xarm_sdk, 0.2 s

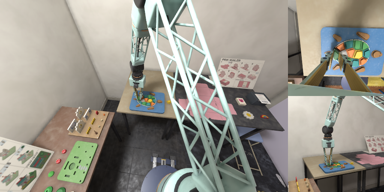R 688 358 826, 0 0 -100, -11 -99 0, 23. Base. Camera 57 221 1582, 65 9 -76, 14 -99 0
arm.set_servo_cartesian([688.4, 357.8, 826.1, 179.8, 0.1, -6.4])
arm.set_gripper_position(111)
base.move(0.0, 0.0, 0.0)

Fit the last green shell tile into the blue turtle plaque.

arm.set_servo_cartesian([688.4, 357.8, 824.1, 179.8, 0.2, -6.3])
arm.set_gripper_position(103)
